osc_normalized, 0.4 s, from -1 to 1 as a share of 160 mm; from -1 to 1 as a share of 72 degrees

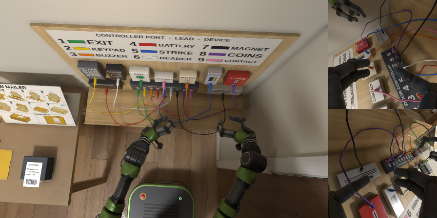R 599 -279 182, 65 62 -43, -50 78 37, 48, tips 0 -33 130, 12 32 131, -12 32 130. L 593 -34 176, 69 -73 -2, 39 40 -83, 48, tips 0 34 129, 12 -32 131, -12 -32 131. Base. Camera 394 -37 1268, 22 3 -98, 5 -100 -2

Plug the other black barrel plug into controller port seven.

[-0.077, 0.044, 0.035, 0.242, 0.022, -0.107, 0.05, 0.000, -0.033, 0.049, 0.000, 0.038, 0.051, 0.000, 0.040, 0.051, -0.203, 0.003, 0.073, 0.000, 0.000, 0.000, 0.05, 0.000, 0.039, 0.050, 0.000, -0.033, 0.049, 0.000, -0.037, 0.051, 0.000, 0.000, 0.000]
